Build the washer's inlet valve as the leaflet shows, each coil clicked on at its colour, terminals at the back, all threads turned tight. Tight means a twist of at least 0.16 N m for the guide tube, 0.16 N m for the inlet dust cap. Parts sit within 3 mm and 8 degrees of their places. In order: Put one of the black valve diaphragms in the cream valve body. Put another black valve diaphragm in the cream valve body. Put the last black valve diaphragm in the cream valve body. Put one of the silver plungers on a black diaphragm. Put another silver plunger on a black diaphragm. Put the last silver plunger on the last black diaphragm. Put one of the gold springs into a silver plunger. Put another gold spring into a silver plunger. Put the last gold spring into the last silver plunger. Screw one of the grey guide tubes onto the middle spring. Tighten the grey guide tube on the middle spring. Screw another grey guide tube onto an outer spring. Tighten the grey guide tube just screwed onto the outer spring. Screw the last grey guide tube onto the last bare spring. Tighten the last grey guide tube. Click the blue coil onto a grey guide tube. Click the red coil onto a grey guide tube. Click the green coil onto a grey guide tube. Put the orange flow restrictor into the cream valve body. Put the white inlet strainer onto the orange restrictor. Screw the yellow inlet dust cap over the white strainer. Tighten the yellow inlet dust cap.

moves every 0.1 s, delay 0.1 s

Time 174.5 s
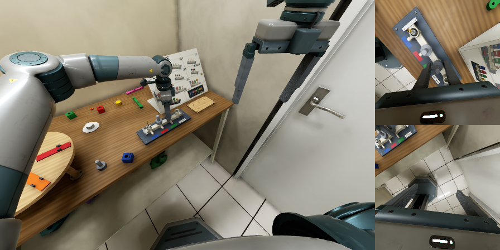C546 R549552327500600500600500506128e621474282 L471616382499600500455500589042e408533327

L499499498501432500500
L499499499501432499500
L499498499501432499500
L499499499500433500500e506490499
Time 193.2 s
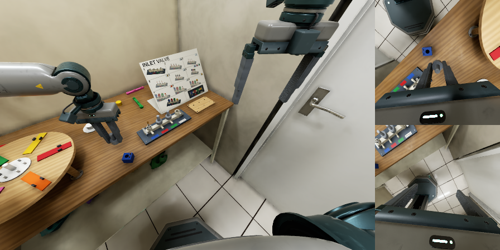C546 R549552328500600500600500506128e621474283 L425604335500600500404500472033e357520288

L531483534501442500500e536480531
L531485534500442500500e537480530
L531486535501443500500e539480528
L531487535501443500500
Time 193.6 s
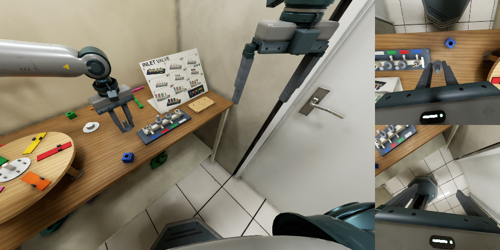C546 R549552328500600500600500506128e621474283 L436598348500600499444499417033e369513298

L531491535501443500500
L530496533501445500500
L525505527501455500500
L518513520501468500500
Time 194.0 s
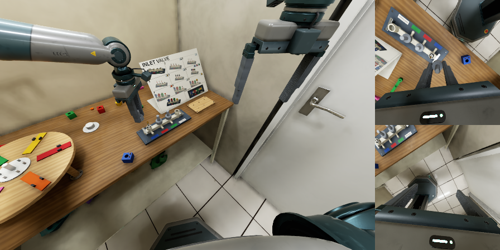C546 R549551327500600500600500506128e621474282 L446597359500600500506500400033e383509307

L509517511501482500500
L503515504
L500509500
L500504498500500499500
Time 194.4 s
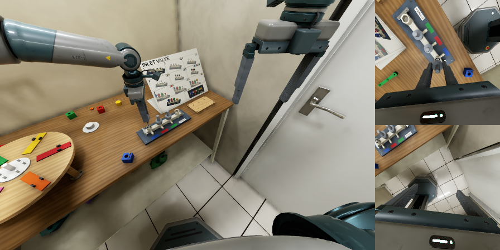C546 R549551327500600500600500506128e621474282 L449602362499600500522500402033e386511310

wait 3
L499499499
hold
L498499499
L498499498
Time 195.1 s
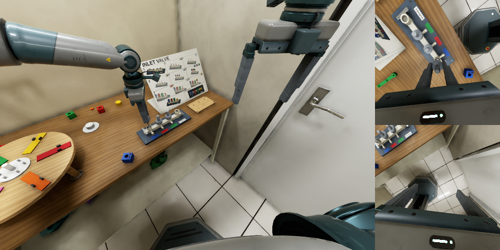C546 R549551327500600500600500506128e621474282 L449602362500600500521500402033e386511310

hold
hold
hold
L500504499
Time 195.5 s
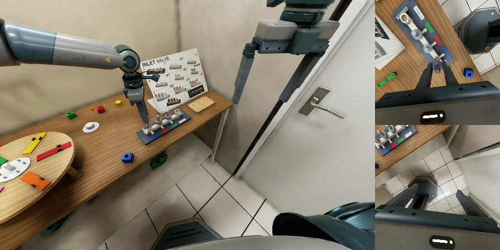C546 R549551327500600500600500506128e621474282 L449602362500600500521500402033e385511310

L500509499
L500516499
L499520500
L499522500
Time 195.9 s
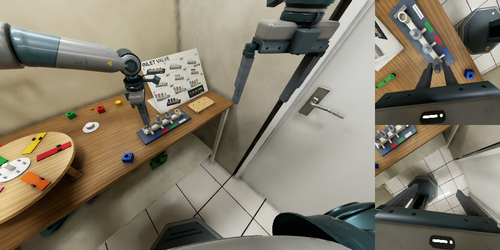C546 R549551327500600500600500506128e621474282 L449607362500600500521500402033e386514311

L500521499
L500517498e503507505
L500512499
L499508499
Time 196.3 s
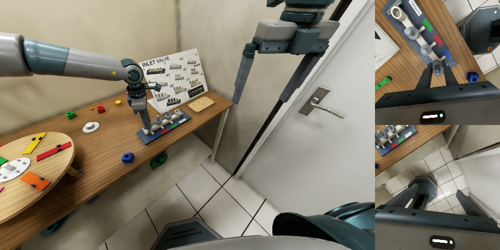C546 R549552327500600500600500506128e621474282 L449614362500600500521500402033e386516312

L500506499500503500500
L500504499500522500500
L500503499500544500500
L499503499500560500500
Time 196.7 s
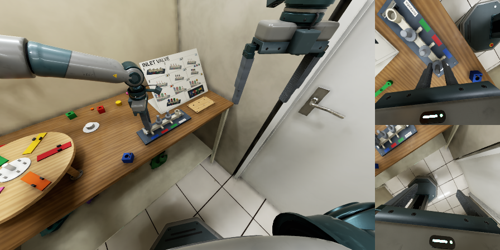C546 R549552327500600500600500506128e621474283 L449615363500600500500500400033e385518313

L499503499500567500500
L499503498500568500500e495515502
L499502499500568500500
L499501499500568500500
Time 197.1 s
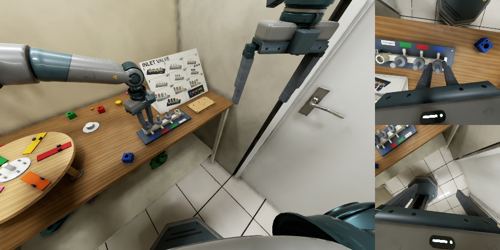C546 R549552328500600500600500506128e621474283 L449615363500600500435500424033e384522313

L499501499500568500500
L499501499500568500500e497512502
L499501499500568500500
L499501499500569500500
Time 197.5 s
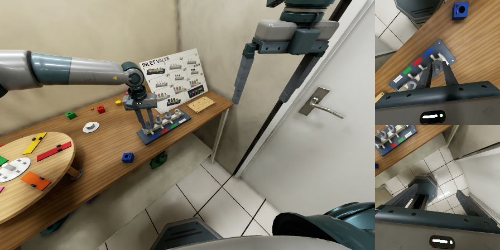C546 R549552328500600500600500506128e621474283 L449616363500600500400500504033e382527314

L499501499500569500500
L499501499500568500500e498510501
L499501499500568500500
L499501499500568500500
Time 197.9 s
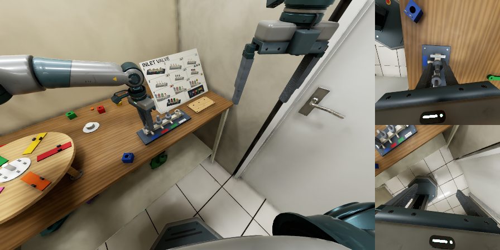C546 R549552328500600500600500506128e621474283 L449615363500600500435500576033e381530314

L499501499500568500500
L499501499500568500500e498510501
L499501499500568500500
L499501499500569500500
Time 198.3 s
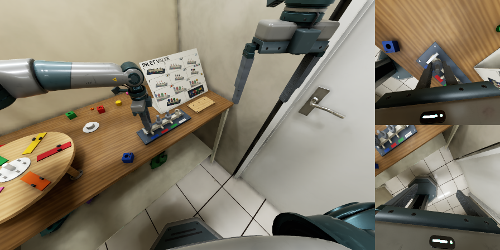C546 R549552328500600500600500506128e621474283 L449615362500600500500500600033e380533314

L499501499500569500500e499508501
L499501499500568500500
L499500499501568500500
L499500499501568500500
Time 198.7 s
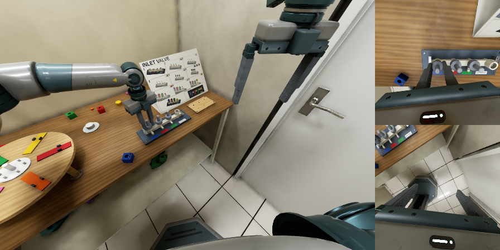C546 R549552328500600500600500506128e621474283 L449616362500600500580500561033e380536314

L499500499500568500500e500506501
L499500499500568500500
L499500499500568500500
L499500499500568500500
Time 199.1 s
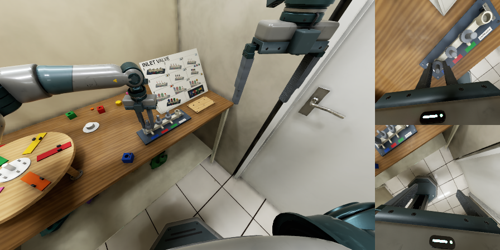C546 R549552327500600500600500506128e621474283 L449616362500600500599500483033e379538314

L499500499500564500510e500506501
L499500499500545500500
L499500499500524500500
hold
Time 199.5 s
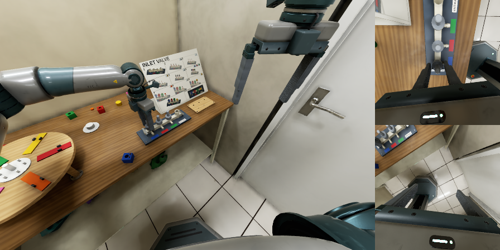C546 R549552327500600500600500506128e621474283 L449616362500600500572500431043e379539314

L500499499501498500500
L500499499501477500500
L500499499500455500500
L500499499500439500500e503494501
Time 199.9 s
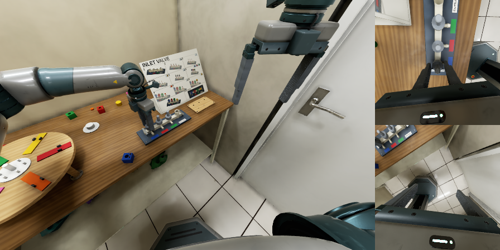C546 R549552327500600500600500506128e621474283 L449616362500600500585500448043e379539314

L500499499500433500500
L500499499500432500500
L499499499500431500500
L499499499500431500500e501496500
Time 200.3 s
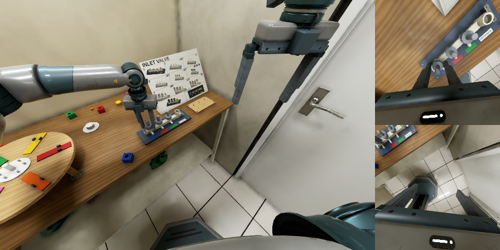C546 R549552327500600500600500506128e621474283 L449616362500600500597500526043e380537314

L500499499501431500500
L500499499501432499500e502493500
L500499499501432499500
L499499499500431499500
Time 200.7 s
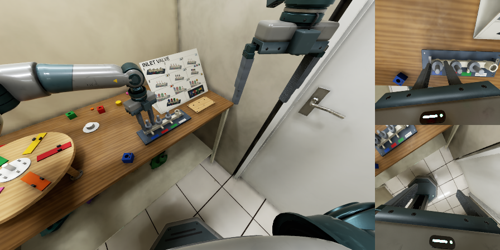C546 R549552327500600500600500506128e621474282 L449616362500600500546500589043e380534314

L500499499500431500500e504492501
L500499499500431500500
L500499499500432500500
L500499498500432500500
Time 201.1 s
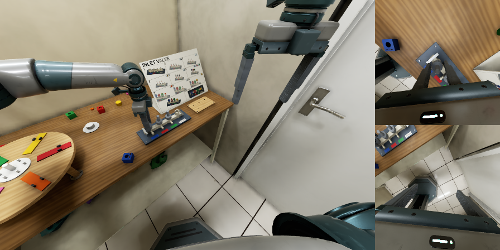C546 R549552327500600500600500506128e621474282 L449616362500600500476500597043e381532314

L499499498500431500500e503492500
L499499499500431500500
L499499499501431500500
L500499499501432500500
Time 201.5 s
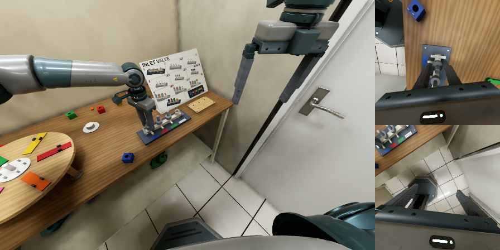C546 R549552327500600500600500506128e621474283 L449616362500600500408500539043e381529314

L500499499501432500500e504491500
L500499499500431500500
L499499499500431500500
L500499499500431500500e506488500
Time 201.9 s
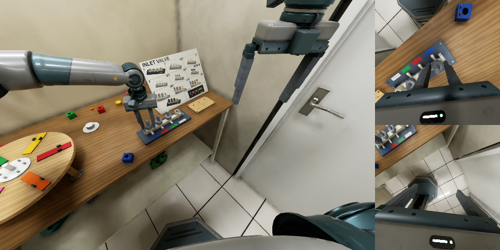C546 R549552327500600500600500506128e621474283 L449616362500600500405500468043e382526314

L499499499500435500500
L500499499501455500500
L500499499500476500500
L500499499
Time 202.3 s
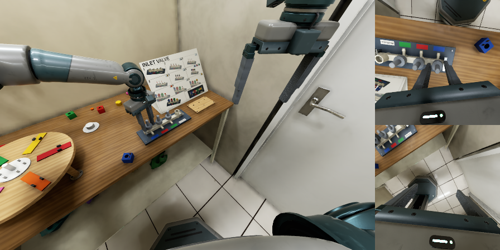C546 R549552327500600500600500506128e621474282 L449616362500600500447500415043e384522313

hold
hold
L499499499500501500460
L499499499500501500460
L499499499500500500460
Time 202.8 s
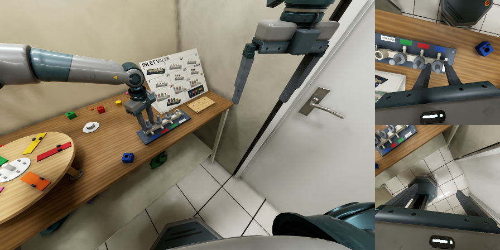C546 R549552327500600500600500506128e621474282 L449616362500600500450500414043e384522313

hold
hold
hold
L500499499501500500490
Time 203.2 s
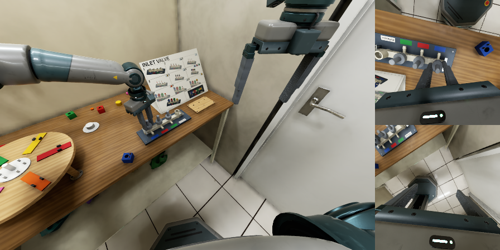C546 R549552327500600500600500506128e621474282 L449616362500600500450500414033e384522313

L500499499501500500490
L500499499500504500490
L500499499500522500500
L500499499500542500500
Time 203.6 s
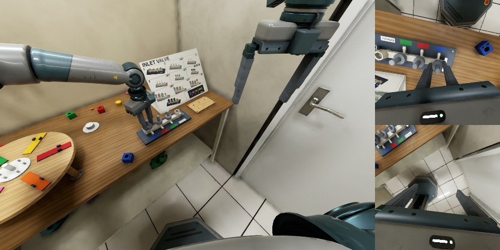C546 R549552327500600500600500506128e621474282 L449616362499600500443500418033e384523314

L500499498500557499500
L500499498500562500500e496511501
L500499498500563500500
L500499498500564500500
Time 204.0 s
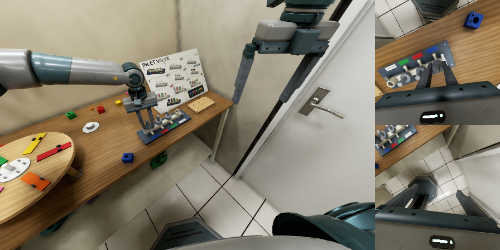C546 R549552327500600500600500506128e621474282 L449616362500600500403500474033e383526313

L499499498500564500500e497510501
L499499498500564500500
L499499498500564500500
L499499498500564500500
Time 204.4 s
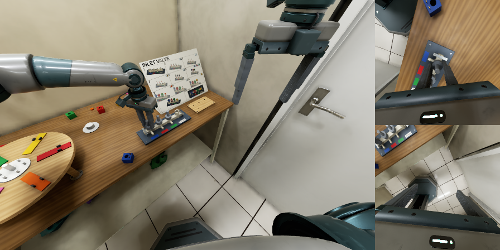C546 R549552327500600500600500506128e621474282 L449616362500600501412500548033e381530314

L499499498500564500500e499508501
L499499498500564500500
L499499498500564501500
L498499499500564501500
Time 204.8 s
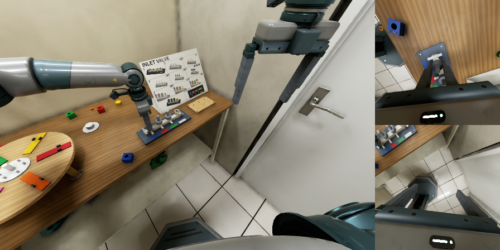C546 R549552327500600500600500506128e621474282 L449616362500600501462500592033e380531314

L498499499500564501500
L498499499500564501500e501506502
L498499499500564501500
L498499499500564501500
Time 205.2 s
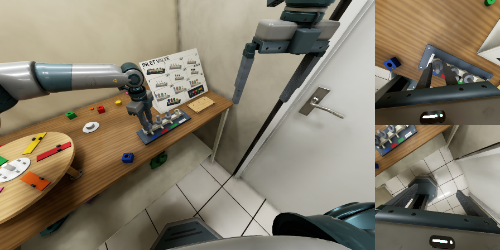C546 R549551327500600500600500506128e621474282 L449616362500600500537500593033e380534314

L498499499500564501500
L498499500500564500500e500505501
L498499500500564500500
L499499500501564500500
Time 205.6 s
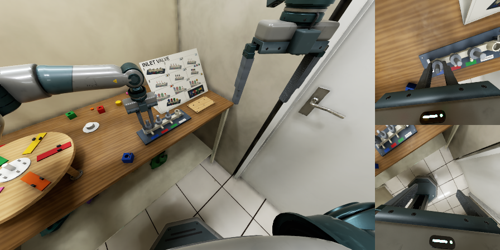C546 R549552327500600500600500506128e621474282 L449616362500600500591500541033e379537314

L499499500501564500500
L499499500501564500500
L499499500501564500500e501503501
L499499500501560500510
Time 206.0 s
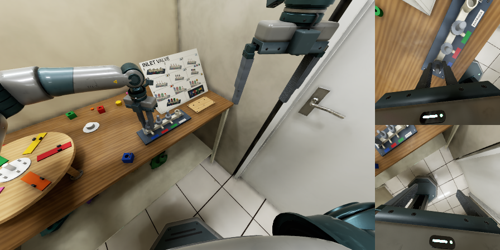C546 R549552327500600500600500506128e621474283 L449616362500600500590500457033e379539314

L499499500501543500500
hold
hold
hold
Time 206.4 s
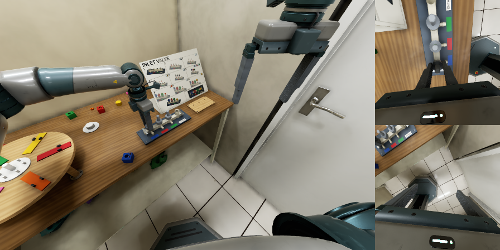C546 R549552327500600500600500506128e621474282 L448616362500600500568500426043e379539314

L500499499500500500500
L500499498500496500500
L500499498500477500500
L500499499500456500500
L500499499500440500500
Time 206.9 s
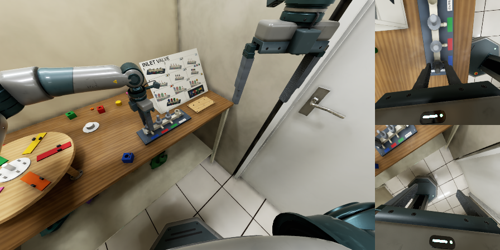C546 R549552327500600500600500506128e621474282 L449616362500600500578500437043e379539314

L500499499500434500500e501495500
L500499499500432500500
L500499499500432500500
L500500499500432500500e503494501
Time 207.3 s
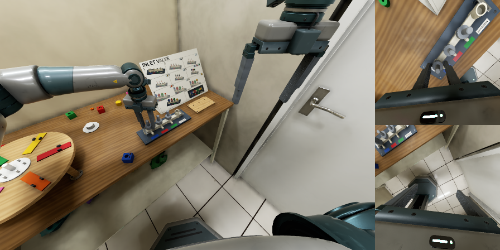C546 R549552327500600500600500506128e621474282 L449616362500600500599500510043e379537314

L499500499500433500500
L500499499501433500500
L500499499501432500500
L500499498501432500500e502493500
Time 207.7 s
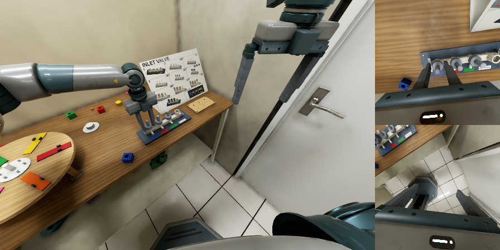C546 R549552327500600500600500506128e621474282 L449616362499600500561500579043e380535314

L499499499500432499500
L500499499500432499500
L499499499500432499500e502494500
L500499499500433500500
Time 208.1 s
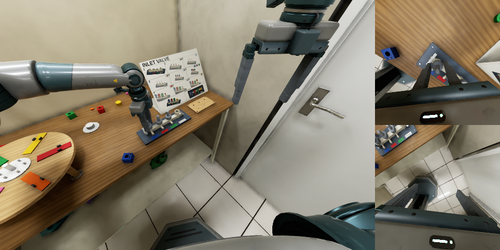C546 R549552327500600500600500506128e621474283 L449617362500600500484500599043e380533314

L500498499500433500500
L500499499500432500500e503492500
L499499499501432500500
L499499499501432500500
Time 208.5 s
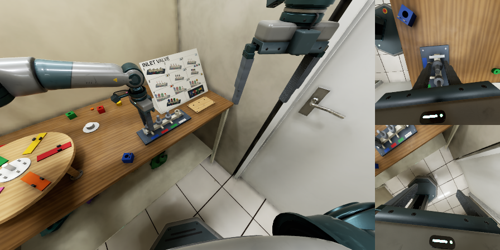C546 R549552327500600500600500506128e621474283 L449616362500600500417500556043e381530314

L500499498500432500500e504491500
L500499498500432500500
L500499499500432500500
L500499500500433500500
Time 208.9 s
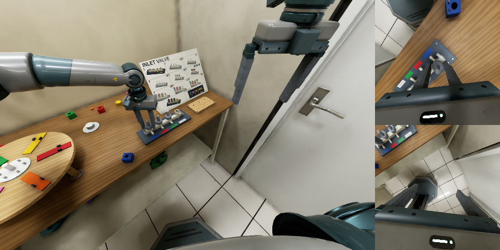C546 R549552327500600500600500506128e621474282 L449616362500600500403500478043e382526314

L499499499500436500500e505490500
L499499499500455500500
hold
L500500499500493500500
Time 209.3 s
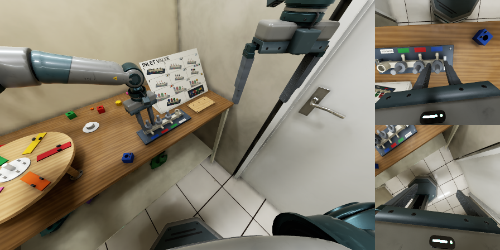C546 R549552327500600500600500506128e621474282 L449616362500600500438500422043e384523313

L500499499
hold
L499499499500500500460
L499499499500500500460
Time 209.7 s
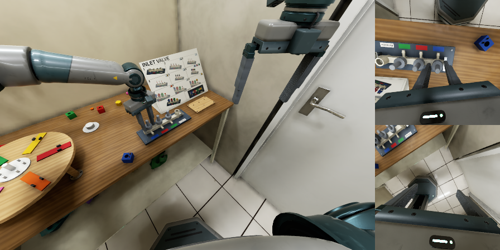C546 R549551327500600500600500506128e621474282 L449616362500600500440500420033e384523313

L499499499500500500467
hold
L500499499500504500500
L500499499500522500500
L500499499500544500500
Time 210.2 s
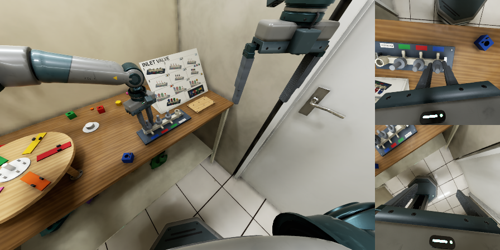C546 R549551327500600500600500506128e621474282 L449616362500600500434500425032e384524314

L500499499500560500500
L499499499500566500500e497509501
L499499499500567500500
L499499499500567500500
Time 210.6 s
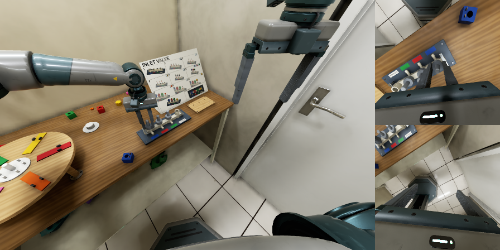C546 R549552327500600500600500506128e621474282 L449616362500600500402500479032e382527314

L499499499500568500500
L499499499500568500500
L499499499500568500500e498509501
L499499499500568500500
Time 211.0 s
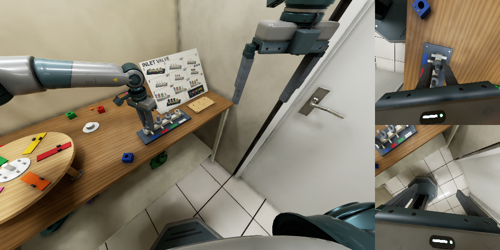C546 R549552327500600500600500506128e621474282 L449616362500600500418500557032e381530314

L499499499500568500500
L499499499500568500500
L499499499500567500500e499508501
L499499499500567500500
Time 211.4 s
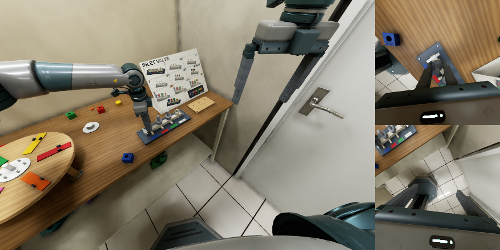C546 R549552327500600500600500506128e621474282 L449617362500600500485500599032e380533314

L499499499500568500500
L499499499500568500500e500506501
L499499499500568500500
L499499499500568500500
